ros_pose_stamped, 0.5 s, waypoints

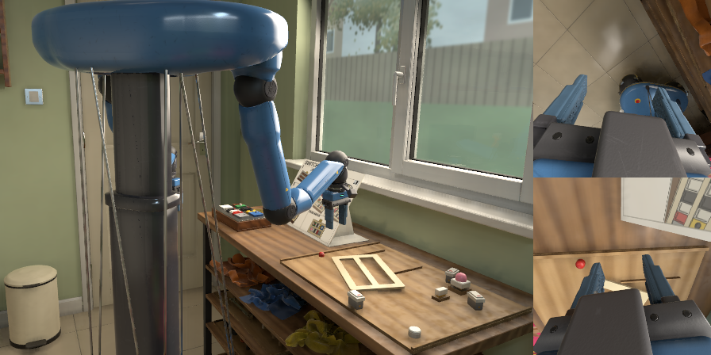R 479 -372 108, 8 -2 -100, 85 -53 8, 55. L 535 350 76, 0 0 -100, 0 -100 0, 94. Base. Camera -1011 -649 548, 92 34 -18, 35 -94 2
right_pose: {position: {x: 0.4793, y: -0.3724, z: 0.1079}, orientation: {x: 0.874, y: 0.485, z: 0.028, w: 0.028}}
right_gripper: {position: 0.0553}
left_pose: {position: {x: 0.5352, y: 0.3499, z: 0.0765}, orientation: {x: 1.000, y: 0.000, z: 0.000, w: 0.000}}
left_gripper: {position: 0.0940}
base: {forward: 0.0000, left: 0.0000, turn_left: 0.000}

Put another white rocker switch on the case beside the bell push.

right_pose: {position: {x: 0.4160, y: -0.5587, z: 0.1091}, orientation: {x: 0.858, y: 0.513, z: 0.003, w: 0.019}}
left_pose: {position: {x: 0.5352, y: 0.3499, z: 0.0764}, orientation: {x: 1.000, y: 0.000, z: 0.000, w: 0.000}}
base: {forward: 0.0001, left: 0.0001, turn_left: 0.000}
